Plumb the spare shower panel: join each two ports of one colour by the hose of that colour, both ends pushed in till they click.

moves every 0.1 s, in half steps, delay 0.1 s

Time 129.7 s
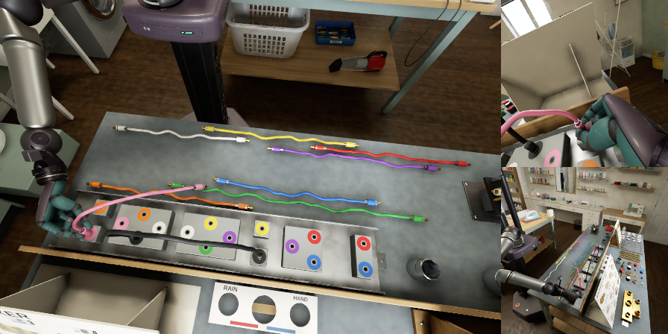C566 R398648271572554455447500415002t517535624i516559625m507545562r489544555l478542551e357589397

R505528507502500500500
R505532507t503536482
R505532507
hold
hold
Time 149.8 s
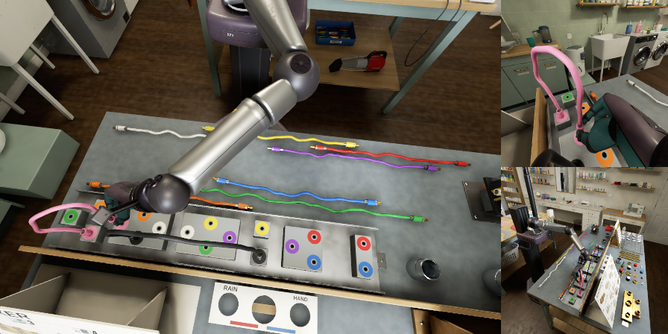C566 R419642277455578457431500573002t515534624i516558625m507545563r490543556l478542551e525592342

R498498502
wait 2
R502502502e498510502
R506504501
R506508501
R504508501
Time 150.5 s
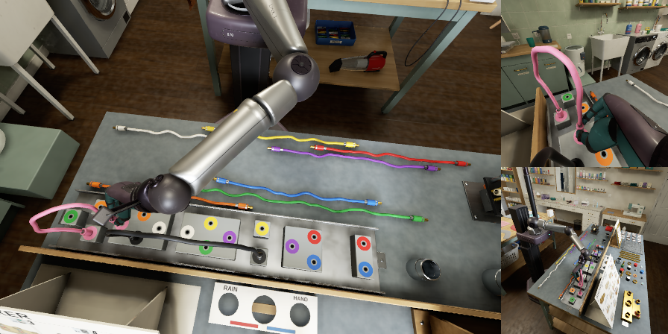C566 R419643277454578457432500573002t515534624i516558625m507545563r490543556l478542551e525593343

R500510502
R500510502
R499510504
R499508504
hold
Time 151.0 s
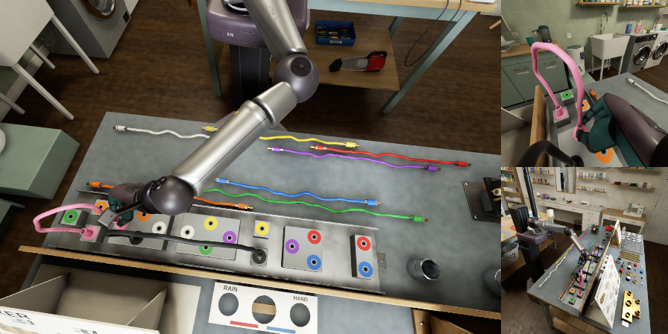C566 R420645277454578457432500573002t515534624i516558625m507545563r490543556l478542551e525594343

R498504502
hold
hold
hold
R496506499
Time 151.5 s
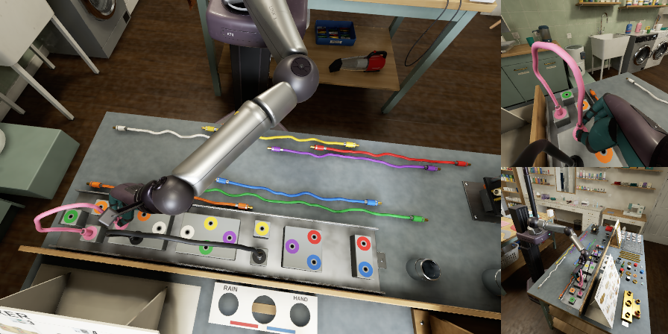C566 R420645277454578457432500573002t515534624i516558625m507545563r490543556l478542551e525594343

R495508497
R495510497
R496514499
hold
hold
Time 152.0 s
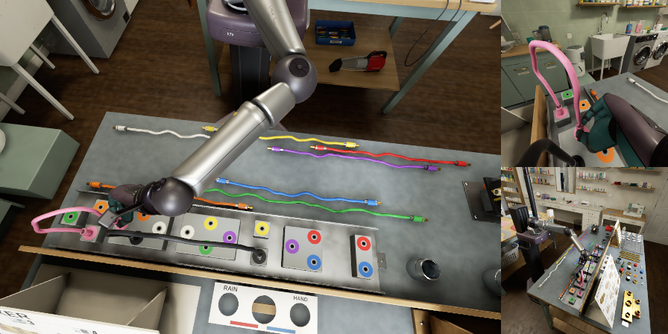C566 R419645277454578457431500573002t516534624i516558625m507545563r490543556l478542551e525595343

hold
R498516500
R498522500t503533484i506468483
R498528500t504535482i507466481
R498528500
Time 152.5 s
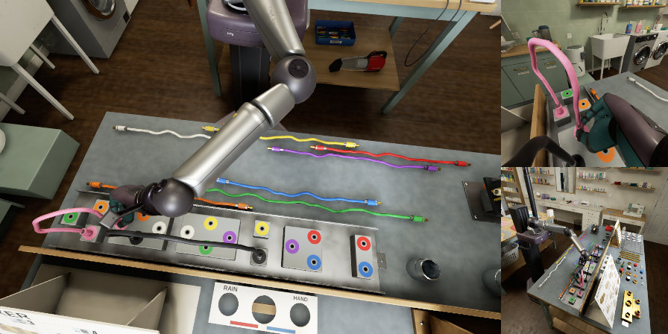C566 R419646277454578457432500573002t516535623i516558625m507545563r490543556l478542551e524595343

R498532500i507466480
R498536500
R498536500
hold
hold
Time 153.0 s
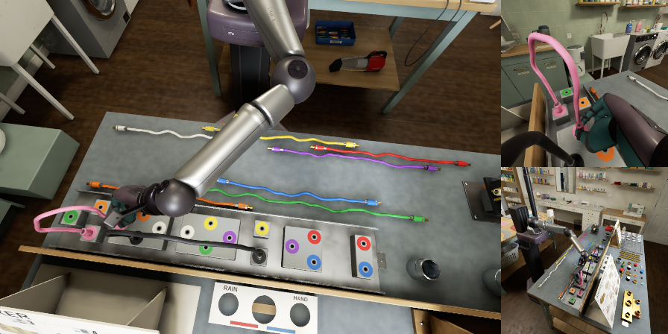C566 R420648277453577457432500573001t518535623i516558625m507545563r490543556l478542551e524596343

hold
R498512500
R498502502t501527488i505473487
R498496502t500510497i501490497
R499492504t500499500i500501500
R499492504t501497500i500503500
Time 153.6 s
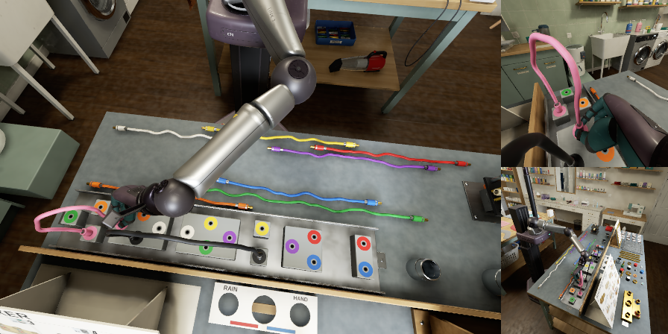C566 R420648277454578457432500573002t518534624i516559625m507545563r490543556l478542551e524596343

R503492507t501496500i500504500
R518488521t499492500i499508500m500499505r500499502l500498504
R535484535500498498500t497493500i499507500m500499504r500498506l500499503e549496517
R542484542508484494500t497495500m500499508r500499504l501498506
R538486541517468488500t498499500m500500504r500499503l500500503
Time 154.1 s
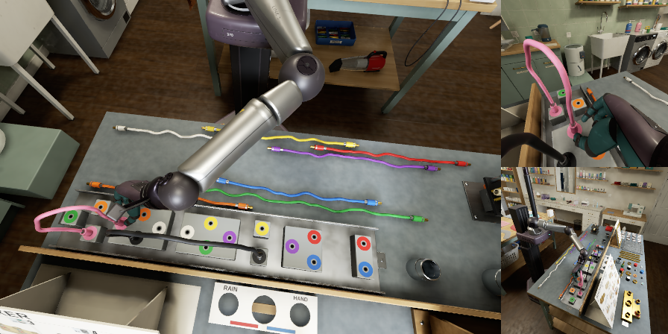C566 R423646281455578457431500572015t516526624i515567625m507544567r490541560l478541554e529594344

R527490535525454481500m499501504r500500502l500500503
R520492527530446478500m499500502l500500502
R515494522534444479500m500500502r500500502
R514494518535442481500t500503500i500497500m500500503r500499504l501499502
R513494515536440486500t500508499i501492499m500500502r500499502e481412492
